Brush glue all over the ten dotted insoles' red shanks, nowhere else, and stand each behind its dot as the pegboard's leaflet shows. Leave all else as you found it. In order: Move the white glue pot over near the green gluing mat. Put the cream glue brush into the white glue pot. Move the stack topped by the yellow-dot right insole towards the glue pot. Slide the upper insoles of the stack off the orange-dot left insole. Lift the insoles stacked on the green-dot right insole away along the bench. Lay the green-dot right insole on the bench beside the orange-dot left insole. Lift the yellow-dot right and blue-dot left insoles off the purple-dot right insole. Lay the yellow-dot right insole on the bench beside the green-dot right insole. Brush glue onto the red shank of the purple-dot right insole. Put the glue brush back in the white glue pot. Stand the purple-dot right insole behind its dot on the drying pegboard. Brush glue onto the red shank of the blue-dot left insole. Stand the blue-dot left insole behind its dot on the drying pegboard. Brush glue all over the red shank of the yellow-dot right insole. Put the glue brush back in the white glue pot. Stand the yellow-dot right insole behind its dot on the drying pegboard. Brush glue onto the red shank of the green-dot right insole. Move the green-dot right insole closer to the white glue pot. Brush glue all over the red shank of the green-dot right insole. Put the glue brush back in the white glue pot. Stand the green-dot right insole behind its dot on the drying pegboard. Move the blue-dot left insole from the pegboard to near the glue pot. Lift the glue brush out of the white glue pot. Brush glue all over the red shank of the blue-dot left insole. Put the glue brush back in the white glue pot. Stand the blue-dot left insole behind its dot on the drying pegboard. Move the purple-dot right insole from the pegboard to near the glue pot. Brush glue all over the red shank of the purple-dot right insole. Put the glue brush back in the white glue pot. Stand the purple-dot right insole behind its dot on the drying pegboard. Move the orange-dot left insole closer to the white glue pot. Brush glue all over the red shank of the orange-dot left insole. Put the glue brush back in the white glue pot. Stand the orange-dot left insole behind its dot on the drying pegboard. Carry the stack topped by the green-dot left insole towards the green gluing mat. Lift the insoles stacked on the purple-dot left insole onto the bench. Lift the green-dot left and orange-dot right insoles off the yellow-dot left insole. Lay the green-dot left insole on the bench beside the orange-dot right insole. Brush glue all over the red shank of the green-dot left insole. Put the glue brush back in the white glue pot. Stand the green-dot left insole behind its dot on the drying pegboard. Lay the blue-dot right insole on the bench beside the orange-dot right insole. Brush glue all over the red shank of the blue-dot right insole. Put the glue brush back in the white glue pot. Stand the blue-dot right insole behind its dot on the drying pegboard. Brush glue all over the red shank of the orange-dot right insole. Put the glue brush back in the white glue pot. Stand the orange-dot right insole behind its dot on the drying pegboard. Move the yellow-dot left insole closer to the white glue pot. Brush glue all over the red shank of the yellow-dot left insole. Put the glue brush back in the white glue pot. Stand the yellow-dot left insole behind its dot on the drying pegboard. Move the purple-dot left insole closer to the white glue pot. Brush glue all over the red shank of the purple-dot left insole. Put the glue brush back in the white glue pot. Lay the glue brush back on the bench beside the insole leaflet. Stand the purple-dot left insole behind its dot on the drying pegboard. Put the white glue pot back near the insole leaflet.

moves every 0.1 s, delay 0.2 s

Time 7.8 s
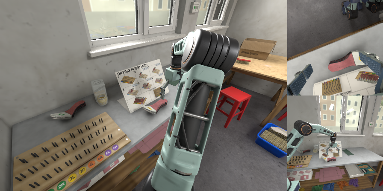C537 R547617403499600499418499442138e541526318 E466536

hold
E510503
E535511
E569521
E599531
E615536
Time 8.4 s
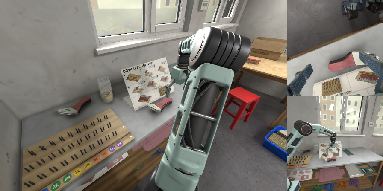C538 R561616400499600500414499449138e549525315 E471538

E612535
E591528
E557518
hold
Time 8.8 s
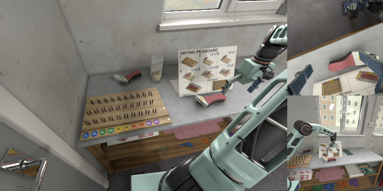C547 R634613357499600500400499494138e584522288 E498546

hold
hold
hold
hold
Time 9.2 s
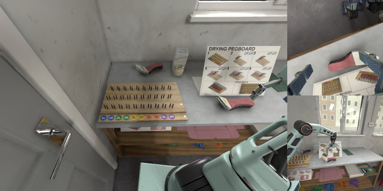C549 R650612338499600500400499508138e591521277 E506549

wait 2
R500497500e500497500
R500492500e500492500
R500486500e500485500
R500481500e500481500
R500476500e499479500
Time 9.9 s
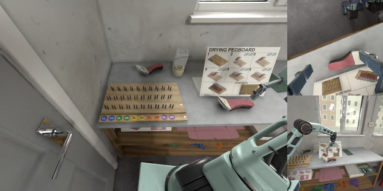C549 R651612338499600500400499508138e591521277 E506549

R500475500e499479500
R500476500e499479500
R500478500e500479500
R500480500e500479500
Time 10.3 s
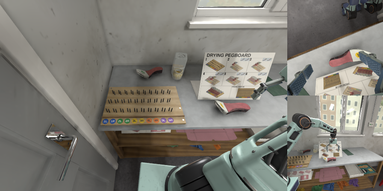C549 R651610338499600500400499508138e591522277 E506549

R500480500e500480500
R500481500e500480500
R500480500e500480500
R500480500e500480500
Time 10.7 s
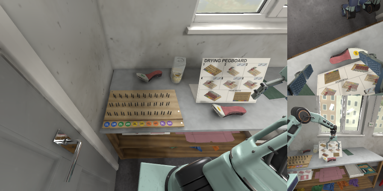C549 R651610338499600500400499508138e591522276 E506549

R500480500e500480500
R500481500e501480500
R500480500e501480500
R500480500e500480500
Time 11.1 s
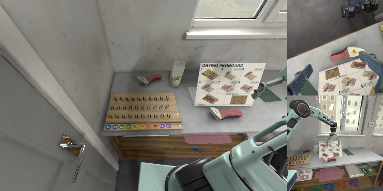C549 R651610338499600500400499508138e591522276 E506549

R500481500e500480500
R500480500e500480500
R500482500e501481500
R500487500e501481501
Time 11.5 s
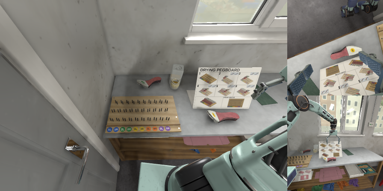C549 R651610338499600500400499508138e591522276 E506549

R500494500e501489501
hold
hold
hold
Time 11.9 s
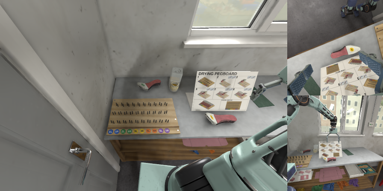C549 R651612338499600500400499508138e591521277 E506549

hold
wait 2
B500497500
B501493501
B501490502
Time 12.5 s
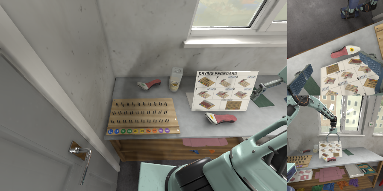C549 R651612338499600500400499508138e591521277 E506549

B501487502
B501484503
B502481503
B502478504
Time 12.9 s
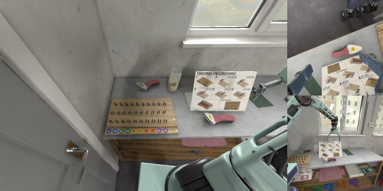C549 R651612338499600500400499508138e592521277 E506549

B502476504
B502474504
B502472504
B503469505
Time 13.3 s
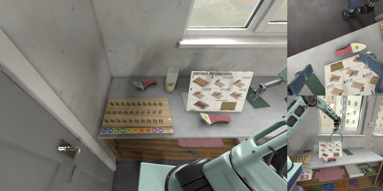C549 R651612338499600500400499508138e593521277 E506549

B503467506
B503465506
B503464506
B503463506
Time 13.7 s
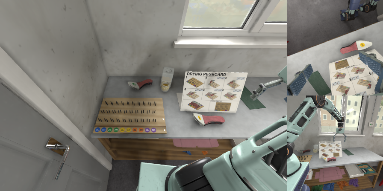C549 R651612338499600500400499508138e591521277 E506549

B503463506
B504461506
B504462506
B503461506
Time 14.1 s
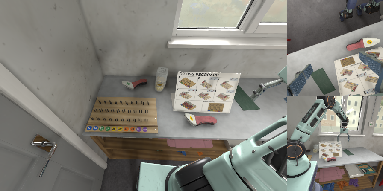C549 R651612338499600500400499508138e591521277 E506549

B503462506
B503462506
B503463506
B503465506
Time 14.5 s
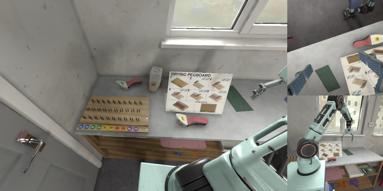C549 R651612338499600500400499508138e591521277 E506549

B503466506
B503467506
B503469505
B503472504
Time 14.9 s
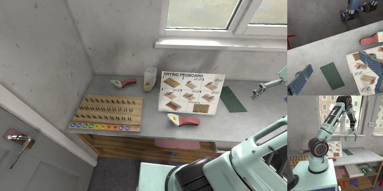C549 R651612338499600500400499508138e592521277 E506549

B502474504
B502476504
B502479504
B502481503
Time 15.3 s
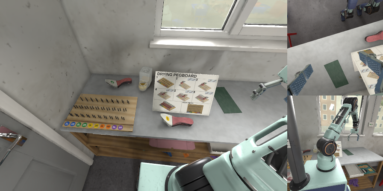C549 R651612338499600500400499508138e591521276 E506549

B501485503
B501488502
B501491501
B501494501
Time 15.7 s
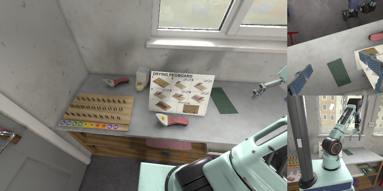C549 R651612338499600500400499508138e591521277 E506549

hold
hold
hold
hold
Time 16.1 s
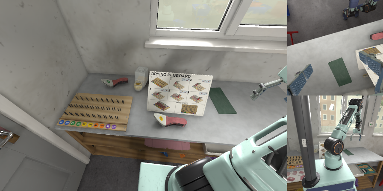C549 R651612338499600500400499508138e591521277 E506549

hold
R496500508
R490500518501500500497
R482500532503501499500
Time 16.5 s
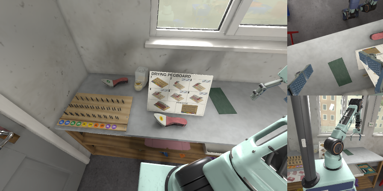C549 R650612338499600500400499508138e591521277 E506549

R474501544504502498500
R468502550504502498500
R465503552505501498500
R463503551506501498500
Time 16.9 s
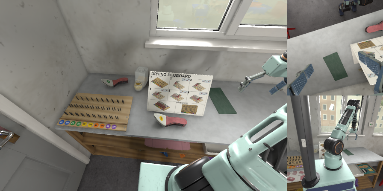C549 R641612354501600504401500510135e589521281 E506549

R461504550506502499500
R461505548506502499500
R460505548506502498500
R458505546506502498500
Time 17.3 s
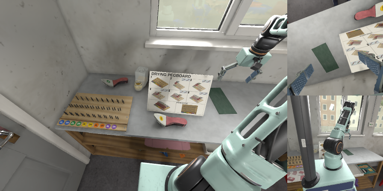C549 R624614376503599512401502513135e584522290 E506549

R457506546507501499500
R456508545507501499500e488506519
R455508544507502498500e486507520
R454508542507502498500e483506520
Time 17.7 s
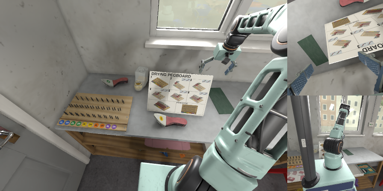C549 R605617396506598520401503516135e578524299 E506549

R453508540507502499500
R452510538507502499500
R450511537507502498500
R449511535507502498500
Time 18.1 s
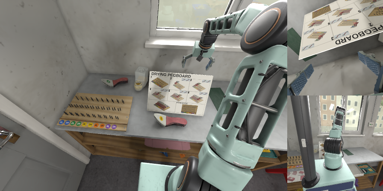C549 R587620411509596528402503520135e571527308 E506549

R448512533508502498500
R447513531508502498500
R446514528508502499500
R444516525508502499500
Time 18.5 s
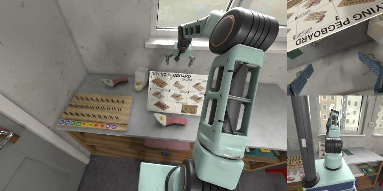C549 R561626428513592538403504524135e558532318 E506549

R444516523508502498500
R444517520508501498500
R443517517508501499500e462516510
R442518513508502499500e460518508
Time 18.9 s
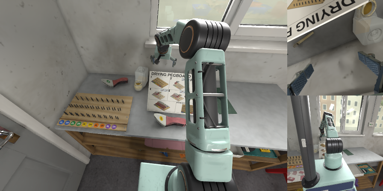C549 R536633438516587547404503527135e542538325 E506549

R441520510508502499500
R443520504508502499500
R449519499507502499500
R462514496505501499500
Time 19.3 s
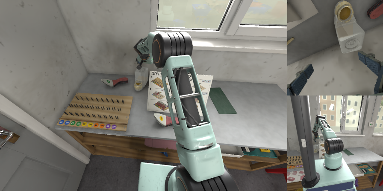C549 R511642443519581556405501531135e525546328 E506549

R477509496503500499500
R490504498502500500500
hold
hold
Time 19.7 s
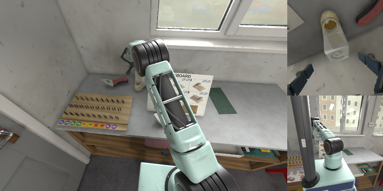C549 R496647441521577561405500532135e510552326 E506549

hold
R499508503500499500500
R498516507
R499521511500499500500
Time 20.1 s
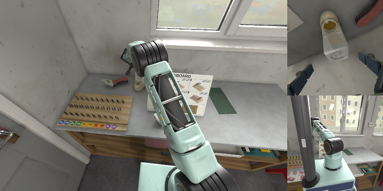C549 R496647442521577561405500532135e509552326 E506549

R500521513500498500500
R502519513
R503517512
R503515511
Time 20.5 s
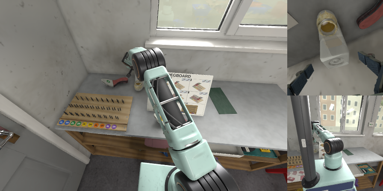C549 R496656446519577561405500530135e509560330 E506549

R503511509
R502506506
R501502502
hold
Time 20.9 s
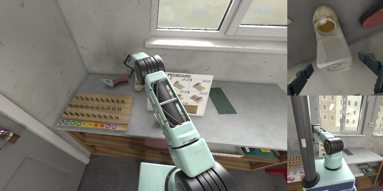C549 R497662451519577561405500530135e510568334 E506549

R500499500500500500460
R500500500500500500460
R500500500500500500460
R500500500500500500460
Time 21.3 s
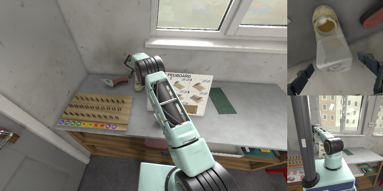C549 R497662451519577561405500530128e510569334 E506549

R499500500500500500460
R500500500500500500460
R500500500500500500490
R500500500500500500490
